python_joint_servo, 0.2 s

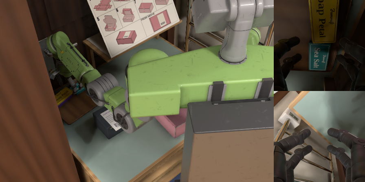R joints -1 -34 84 79 53 -139 -36, 488 -190 136, 34 0 -94, 0 100 0, 30, tips 18 -23 146, 18 23 146, -18 22 146, -18 -22 146. L joints 37 30 44 31 49 -129 -124, 543 529 62, 5 -2 -100, 70 72 2, 72, tips 18 44 146, 18 -44 147, -18 -44 146, -18 43 146. Torso joints 644. Base. Camera -604 252 1140, 71 -2 -71, -6 -100 -4
right.servo_j([-0.020, -0.585, 1.459, 1.374, 0.924, -2.430, -0.627])
right.gripper.move(0.030)
right.move_thumb(0.018, -0.023, 0.146)
right.move_index(0.018, 0.023, 0.146)
right.move_middle(-0.018, 0.022, 0.146)
right.move_ring(-0.018, -0.022, 0.146)
left.servo_j([0.641, 0.520, 0.771, 0.536, 0.854, -2.249, -2.166])
left.gripper.move(0.072)
left.move_thumb(0.018, 0.044, 0.146)
left.move_index(0.018, -0.044, 0.147)
left.move_middle(-0.018, -0.044, 0.146)
left.move_ring(-0.018, 0.043, 0.146)
torso.move(0.644)
base.move(0.000, 0.000, 0.000)

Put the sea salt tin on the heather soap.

right.servo_j([-0.022, -0.588, 1.460, 1.376, 0.924, -2.431, -0.625])
right.move_thumb(0.018, -0.024, 0.147)
right.move_index(0.018, 0.023, 0.147)
right.move_middle(-0.018, 0.023, 0.146)
right.move_ring(-0.018, -0.023, 0.146)
left.servo_j([0.570, 0.506, 0.770, 0.557, 0.834, -2.216, -2.160])
left.move_ring(-0.018, 0.044, 0.146)
